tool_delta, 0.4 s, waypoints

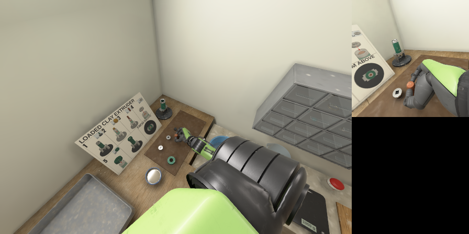R -4 705 395, -72 68 14, 19 0 98, 11, tips 17 28 106, 18 63 108, 6 43 74, -10 40 66. Base. Head -38 52. Camera 754, 0 78 62, 100 0 0

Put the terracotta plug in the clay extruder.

R500500500501500500489t501508497i501492497m500500495r500500495 B500500500 E502499
